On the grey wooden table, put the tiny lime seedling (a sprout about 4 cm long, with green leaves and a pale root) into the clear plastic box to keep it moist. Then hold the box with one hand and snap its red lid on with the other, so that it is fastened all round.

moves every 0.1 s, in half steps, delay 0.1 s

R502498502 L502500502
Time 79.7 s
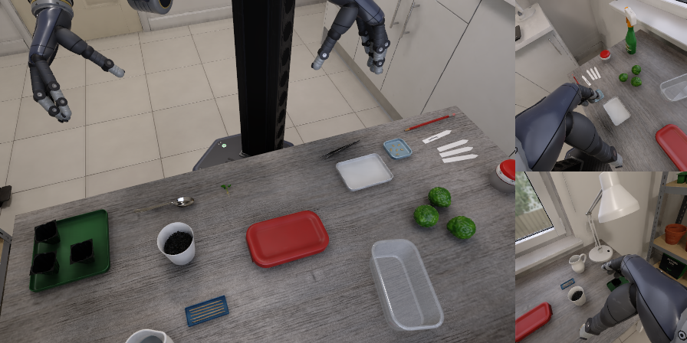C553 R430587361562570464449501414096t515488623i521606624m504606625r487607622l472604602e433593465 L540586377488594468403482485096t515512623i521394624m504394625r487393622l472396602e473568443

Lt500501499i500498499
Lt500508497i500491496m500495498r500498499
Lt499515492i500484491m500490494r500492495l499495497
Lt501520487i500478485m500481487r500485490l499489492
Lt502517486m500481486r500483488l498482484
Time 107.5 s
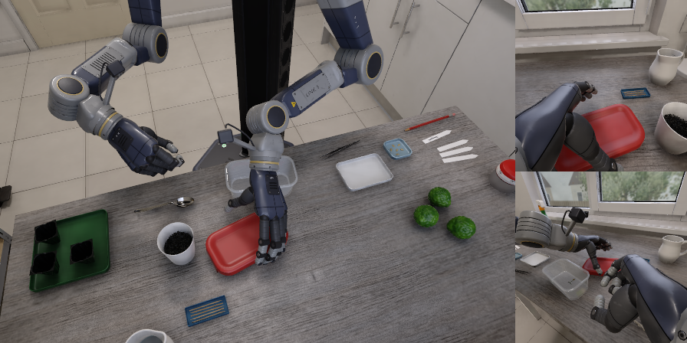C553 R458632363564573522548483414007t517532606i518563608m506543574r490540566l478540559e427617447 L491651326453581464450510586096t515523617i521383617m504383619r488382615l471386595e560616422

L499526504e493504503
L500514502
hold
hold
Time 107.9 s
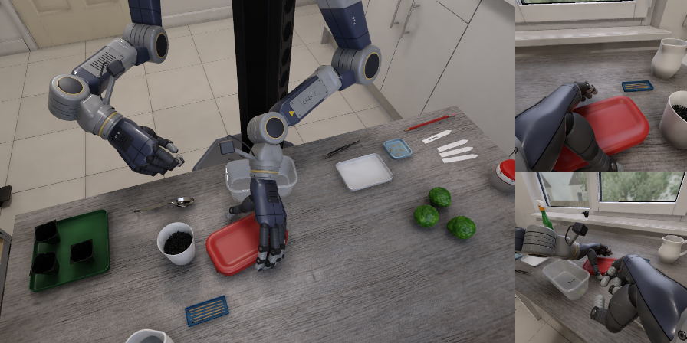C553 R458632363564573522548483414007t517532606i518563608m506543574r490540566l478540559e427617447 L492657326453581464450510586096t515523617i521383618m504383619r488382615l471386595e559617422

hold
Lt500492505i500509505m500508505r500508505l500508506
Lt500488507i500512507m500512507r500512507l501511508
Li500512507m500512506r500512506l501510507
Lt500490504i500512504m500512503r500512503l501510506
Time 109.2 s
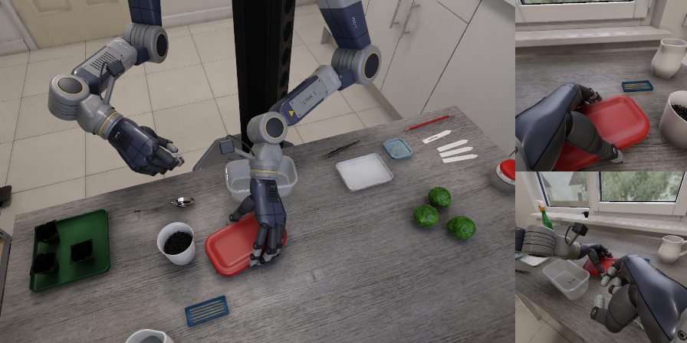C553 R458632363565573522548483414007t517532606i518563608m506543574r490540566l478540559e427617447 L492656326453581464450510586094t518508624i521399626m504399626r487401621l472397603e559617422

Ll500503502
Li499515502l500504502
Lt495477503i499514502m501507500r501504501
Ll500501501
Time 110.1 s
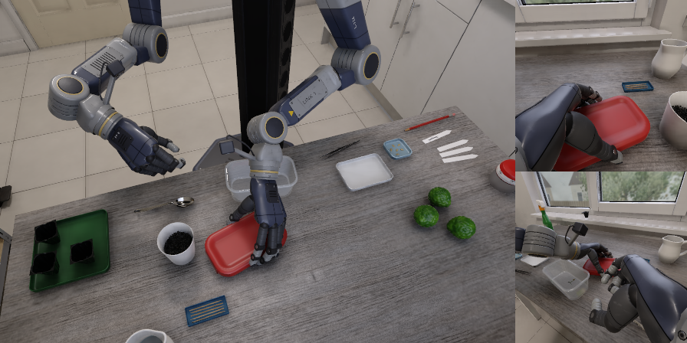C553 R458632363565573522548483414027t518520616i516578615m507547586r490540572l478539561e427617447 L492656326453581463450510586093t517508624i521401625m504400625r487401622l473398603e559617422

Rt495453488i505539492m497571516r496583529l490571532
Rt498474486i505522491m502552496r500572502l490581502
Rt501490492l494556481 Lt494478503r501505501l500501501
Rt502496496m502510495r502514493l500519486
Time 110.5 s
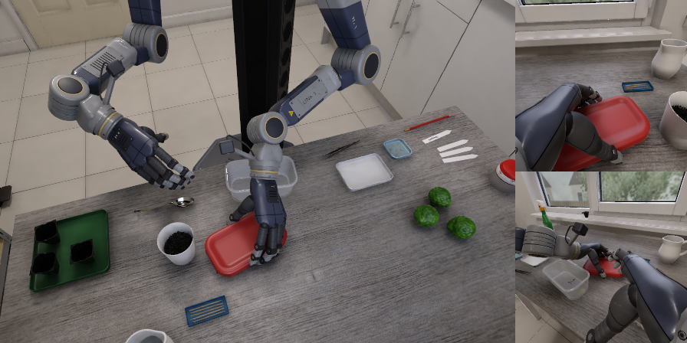C553 R458632363565573522548483414096t514466609i521628609m503624611r486623609l469613595e427617447 L492656326453581463450510586093t517509624i521401625m504400625r487401622l473398603e559617422

Rt501501501i500497502m501499502r500501501l503500500
Rt500510507i500488509m500489509r500490509l503492508 L501488504r501504500l499503501
Rt500512509i500487510r500488510l502492508 L505470507
Rt500512508i500489508r500492506l501497503 L511444508t497479503i499506501m501509501l499503502e519490493
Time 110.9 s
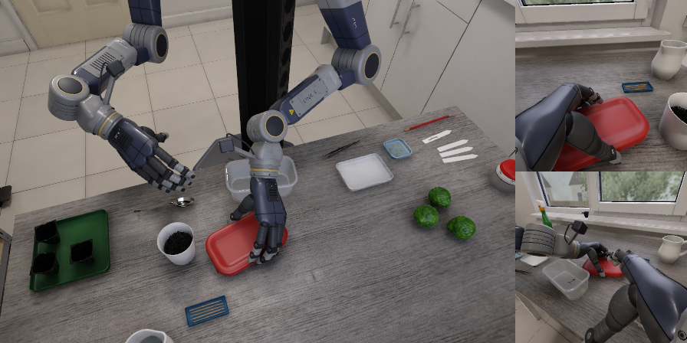C553 R458632363565573522548483414096t515469612i521623613m504623615r487623611l471617592e427617447 L492655326454581464450510586090t514508624i521408627m503399625r487401622l473399604e559617422

Rt500503503i500501499m500501499r500497502l500499501 L513424510r502506501l499503502e524486490
Rt500494496i500501499m500499501r500498501l500498501 L513416520498504500500e533480493
Rt500497498i500498502m500497503l500498502 L517420535496510499500t498479503i499504500l499502501e547472499
Rt500500499i500497503m500496503r500498501 L517444559494520497500e571456515
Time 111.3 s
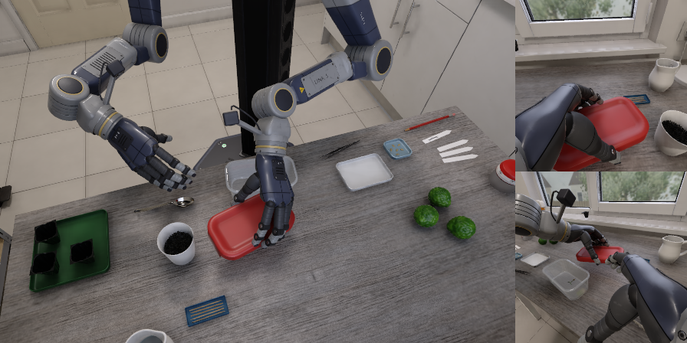C553 R458632363565573522548483414096t515473615i521619616m504619618r487617615l472613595e427616447 L495639329453580464451511587089t514508624i521408627m503399626r488401622l473400605e565613421

Ri500497502 L516472581490528496500e588436532
R504506499503502494500t500503502 L516492594490532496500e588424546
R509516495505506491500t500504502 L513500597490534496500e577422554
R514528488513512484500t500506503i500496502m500497501 L512502593490534496500t499479503m502510500r501505501l499502501
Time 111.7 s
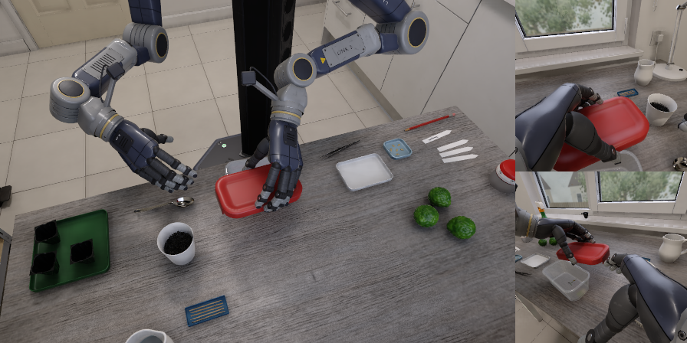C553 R459633363567571522547483413096t515476616i521615619m504616620r488616616l472613596e428616447 L498633347448580468471518594089t515508624i521408626m503399626r488401622l473400605e582601428

R523540483518518476500t500498499i500500501m500499500 L511502587492532497500
R539550486516518478500t499500500i500501500m500501500 L508506564494524499500
R550558492513514484500t502499500m500501500 L504514539498514500500
R547550499m500501500 L501512518500508500500
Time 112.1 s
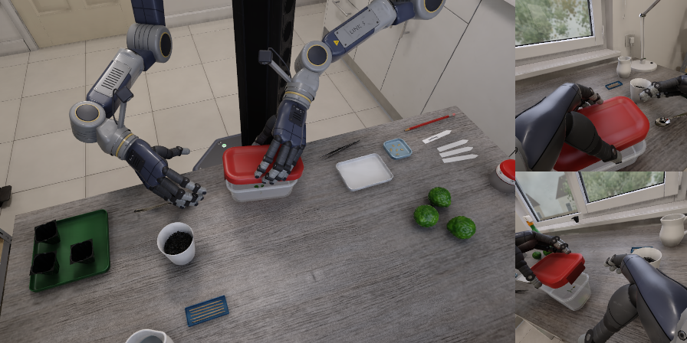C553 R466642359579558521534488407096t515478617i521615619m504615620r488616616l472613596e430617447 L500634363444579474490524597089t516508624i521408626m504400626r488401622l472400605e591587442

R536534504t501500500
R520516503500502500500t498501500
R506504503
Rt499500500
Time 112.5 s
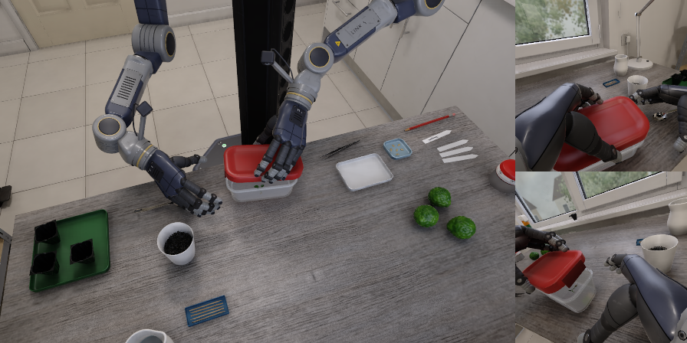C553 R473649359581555521532489406096t516479618i521615619m504615620r488616616l472613596e432618448 L500635364444579476492524597089t516508624i521407626m504400626r488401622l472400605e591586444

hold
R500498502 L499500504
R504500503 L499502506496500497500
R506502501 L496504510491500495500e489510517
R510504502 L497512508493500495500e487512518
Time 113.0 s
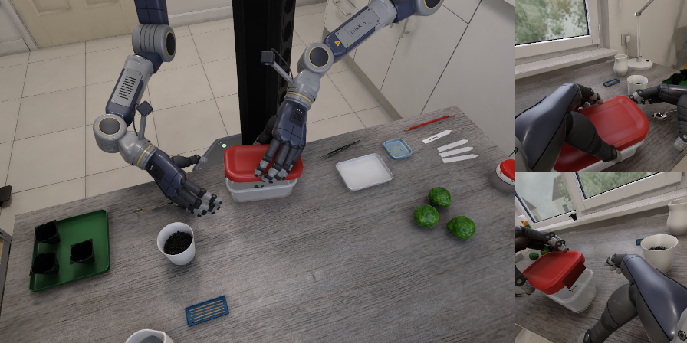C553 R473649359581555521532489406096t515479618i521615619m504615620r488616616l472613596e432618449 L500636364444579475492525597089t516508624i521407626m504400626r488401622l472400605e591586445

R514506502 L499520506e488512514
R514508502 L499522504
R514508500 L500520502
R516506500 L496510501
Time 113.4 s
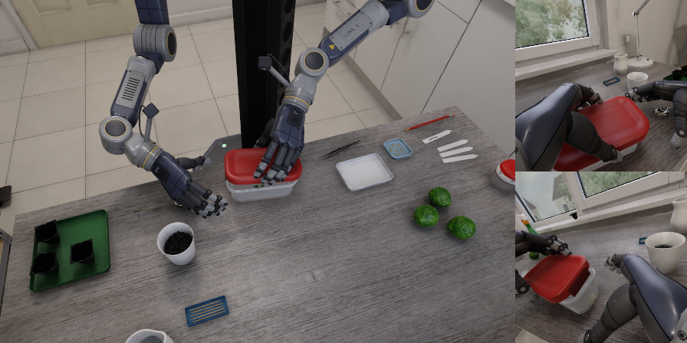C553 R476651359581555521532489406096t515479618i521615619m504615620r488616616l472613596e433618449 L500639365446580473493528596089t516508624i521407626m504400626r488401622l472400605e588589449

R516506500 L488502502t497480503l499501500
R514508502 L488502502501500496500
R514508500 L492504501501500492500
R514506502 L496504501499500492500
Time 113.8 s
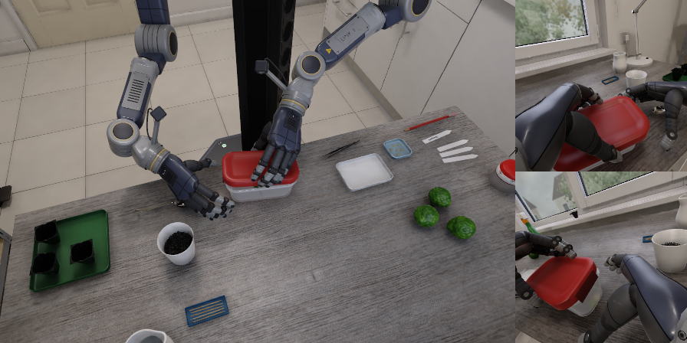C553 R479653359581555521532489406096t515479618i521615619m504615620r488616616l472613596e434618448 L498641365447580473493528596089t516508624i521407626m504400626r488401622l472401605e587591448

R514504502 L498502502499500492500
R514502504
R512502502
R510502502 L500500498
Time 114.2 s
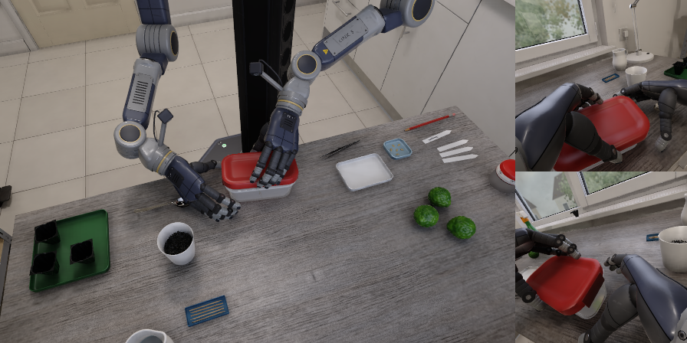C553 R482654359581556521532489406096t515479618i521615619m504615620r488616616l472613596e435618448 L498642365451583473495528596089t516508624i521407626m504400626r488401622l473401605e587592445

R510502504 L501500492
R510500504 L500498490
R510500504 L499498492502500500500
R510500504 L501502494508500501500
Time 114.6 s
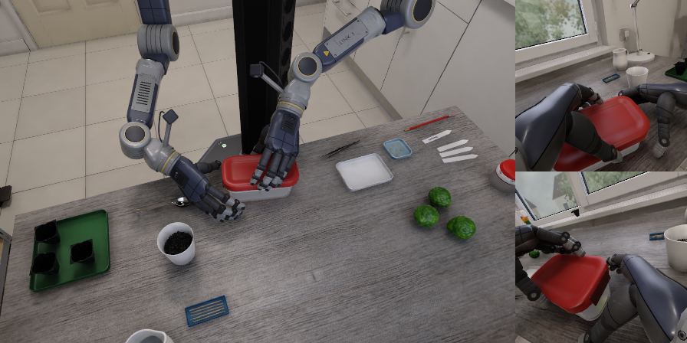C553 R485654359581555521532489406096t515479618i521615619m504615620r488616616l472613596e435618449 L498642363451583473495528596089t516508624i521407626m504400626r488401622l473401605e587593443

R508500503 L503504494512500500500
R508500503 L501502496512500500500
R508500503 L500502498512500502500
L500502500508500501500
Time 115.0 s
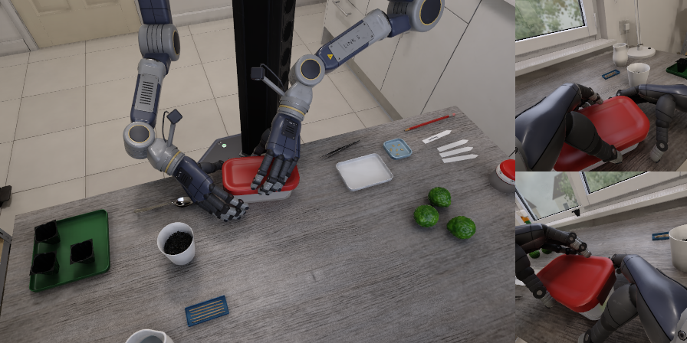C553 R487655359581556521532489406096t515479618i521615619m504615620r488616616l472613596e436618449 L498643362451585480495520598089t516508624i521407626m504400626r488401622l473401605e589591436

Lt496480503
hold
hold
R500500502t499500501m500493503
Rt500509504m500490502
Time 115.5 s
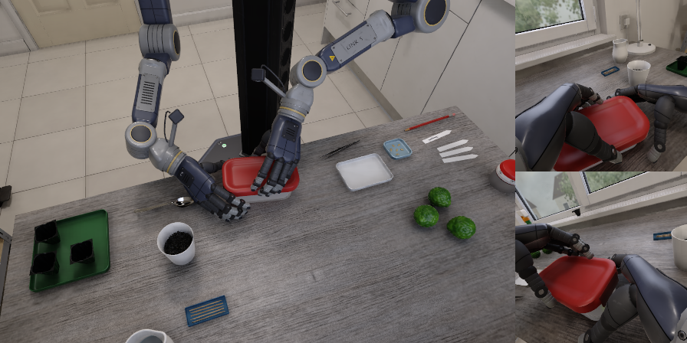C553 R487655360581555521532489406096t515479618i521615619m504615620r488616616l472613596e436618449 L499644361450585483495516599090t516508624i521407626m504400626r488401622l473401605e590590434

Rt501515506m499490502
Rt501508503m499490501
Rt502512504m499492502
Rt502515504m500493502
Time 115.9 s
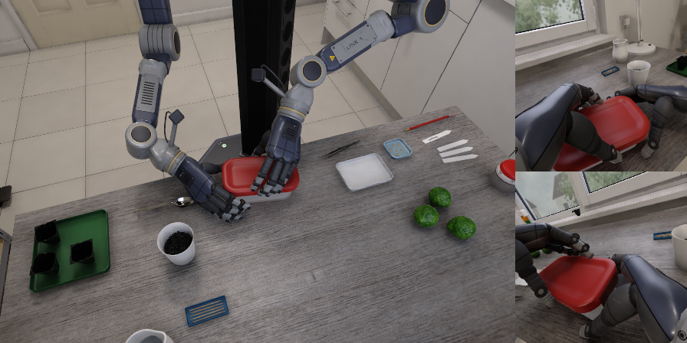C553 R487655360581555521532489406096t516490623i521615619m503604623r488616616l472613596e436618449 L499644361450585483494516599090t516508624i521407626m504400626r488401622l473401605e590590434

Rm500493502 Lm502510501l499499500
Rt501511502m500493501 L500498502502500500500
Rt501508501m500493501 Lt496481503l499498499
Rt501507501m500493501 L498498502500500500500t497481503l499497498
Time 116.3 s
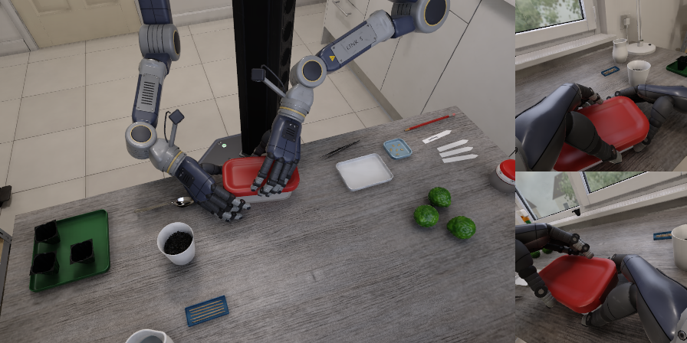C553 R487655360581556521532489406086t517503626i521615619m503594625r488616616l472613596e436618449 L499644361450585484494516599090t515508624i521407626m504399626r488401622l472400604e590590433

Rt501508501m500493501
Rt502511501m500492501 Lt498482503m502512500l499495497
Rt502513500 L499500504t499482503l500497498
L499504504
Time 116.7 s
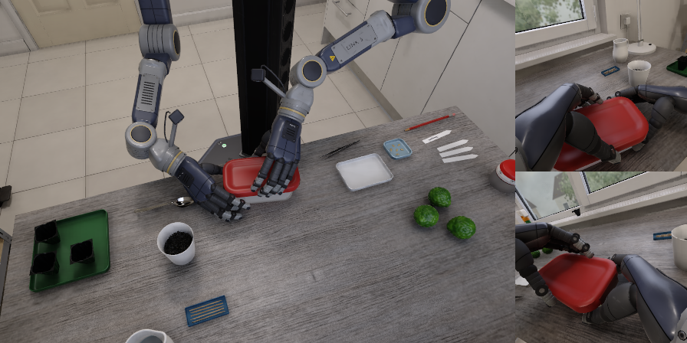C553 R487655360581556521532489406082t518506627i521615619m503590626r488616616l472613596e436618449 L498644361450585484494516599090t514507624i521407626m504399626r488400622l471396602e590590433

L499510504
Rt501511500m501493499 L497514504t500482503
L497514504
L498516502
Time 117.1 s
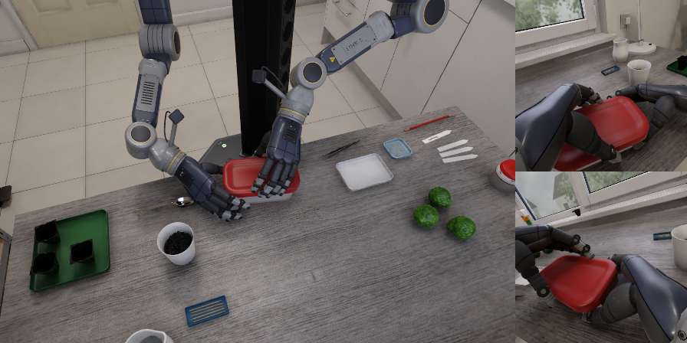C553 R487655360580556521532489406081t518507627i521615619m503591627r488616616l472613596e436618449 L499645361450585483494516599090t515507624i521407626m504399626r488400622l472394601e590591434

L498516502
L497518504
hold
Lt500478503i499509501m499508500r499502500
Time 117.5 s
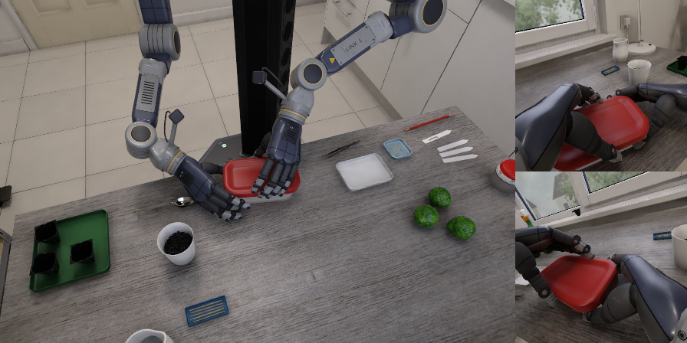C553 R487655360580556521532489406081t518507627i521615619m503591626r488616616l472613596e436618449 L499645361449584483494517598090t516507625i521406626m505398626r488400622l472394601e589591435

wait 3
Rt501508500m501494500
Rt500503500m500498500
Rt500499500i500501499m500501500r500501499l500501499
Rt500498500i500503498m500502500r500503498l500502498
Rt501497500i500504497m500503500r500504497l500504497
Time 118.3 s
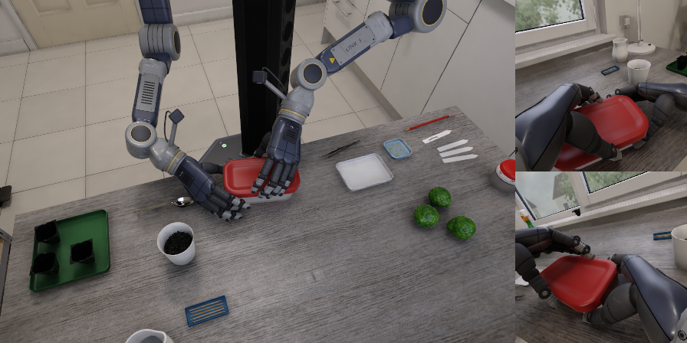C553 R487655360581556521532489406083t517506627i521616618m503592626r487616616l472613596e436618449 L499645362449584483495517598089t516505625i521405626m503397625r488398621l472394601e590591435

Rt501497500i500505497m500504500r500505497l499505495
Rt499481495i500509493m500519496r500508493l499507494
Rt498480494i500505496m501519495r500507495l499506494
Rt498482493i500501499m501515495r500503498l500502498
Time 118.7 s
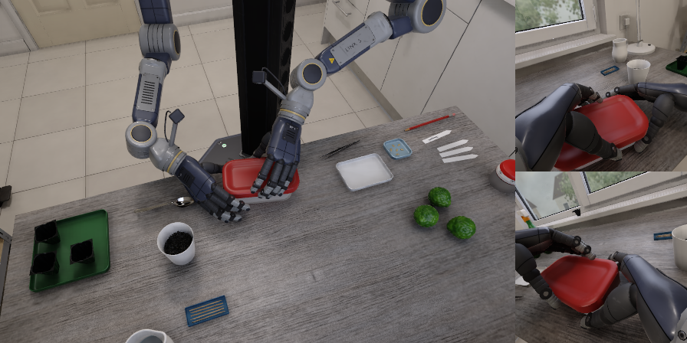C553 R488655360581556521532489406096t517495625i521623613m503604625r487624610l471619591e436618449 L498645361449584483495517598089t517505625i521405626m503397625r488398621l472394601e589591435

Rt499490495i500496503r500498502l501498502
Ri500494505r500494504l501496504 L500514500
Rt499497499i500493505r500493505l501495505
Rt501499500i500493505r500493505l500494505
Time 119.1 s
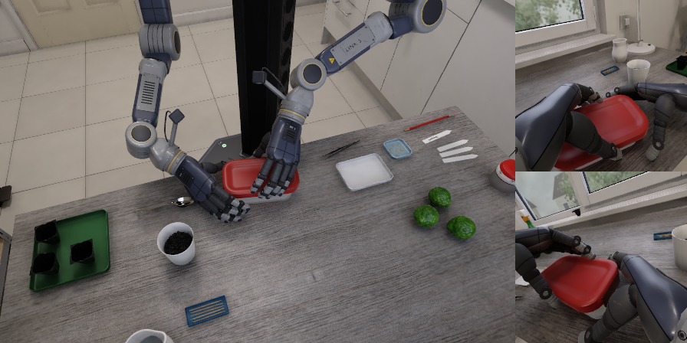C553 R487655360581556521532489406096t516480619i521620616m504614621r487622611l472617592e436618449 L498645361449584483495517598089t517505625i521405626m503397625r488398621l472394601e589591435

Rr500494505l500495504 L500512500
R496498499t502500500r500496503
R478492499
R460486498 L500510500
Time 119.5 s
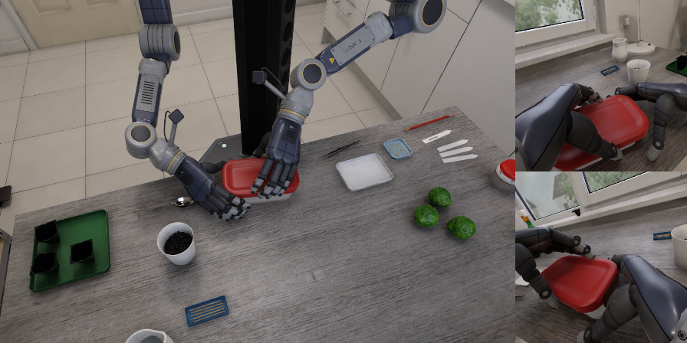C553 R487655360581556521532489406096t517480619i521614620m504614621r488615617l472612596e436618449 L498645361449584483495517598089t517505625i521405626m503397625r488398621l472394601e589591435

R446482496t498500500
R438476494
R433462502
R431450512
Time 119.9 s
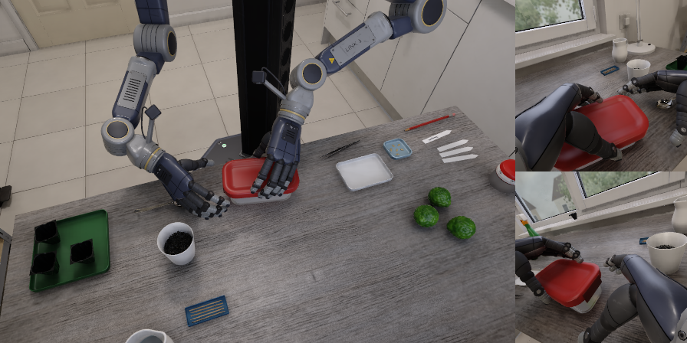C553 R475650358581556520531489406096t515480619i521614620m504614621r488615617l472612596e433618448 L498645361449584483495517598089t517505625i521405626m503397625r488398621l472394601e589591435

R432438520
R440434523
R454446519
R470464513
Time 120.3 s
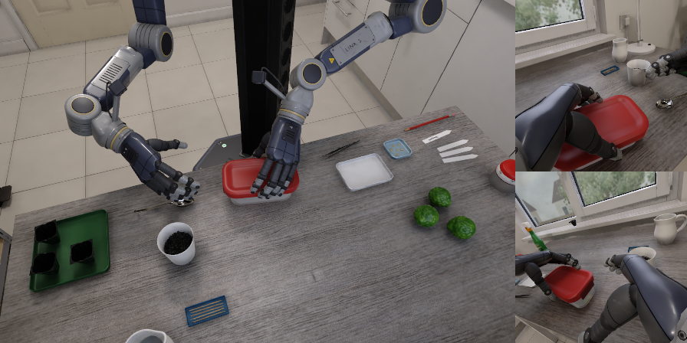C553 R461637362581556520531489406096t515480619i521614620m504614621r488615617l472612596e430618450 L498645361449585483495517598089t517505625i521405626m503397625r488398621l472394601e589591435

R485482508
hold
R500500500
hold
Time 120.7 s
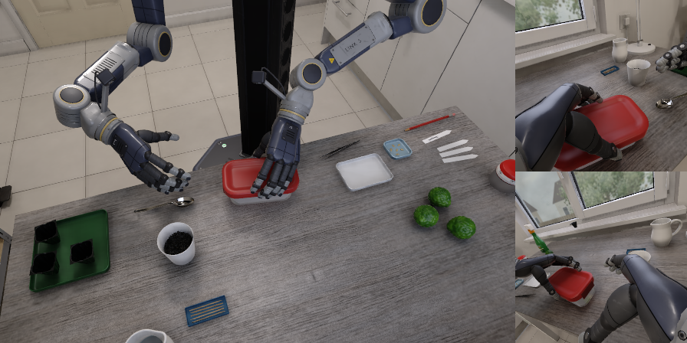C553 R458633364581556521532489406096t515480619i521614620m504614621r488615617l472612596e429618450 L498645361449585483495517598089t517505625i521405626m503397625r488398621l472394601e589591435

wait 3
R500502500
hold
R500500500
hold
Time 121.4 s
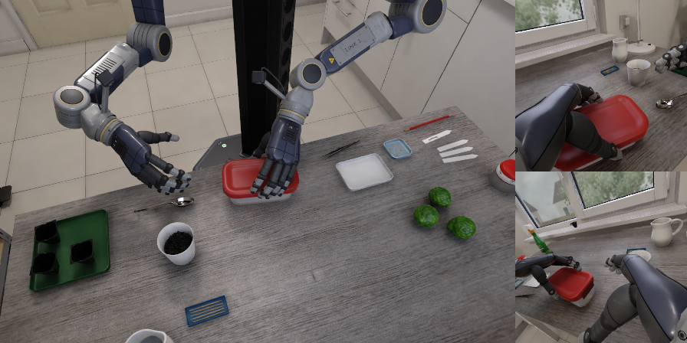C553 R458634363581555521532489406096t515480619i521614620m504614621r488615617l472612596e429618450 L498645361449584483495517598089t517505625i521405626m503397625r488398621l472394601e589591435

hold
L502490500
L507470495502498498500
L521452485500490500500
L536448475500478500500e508486499
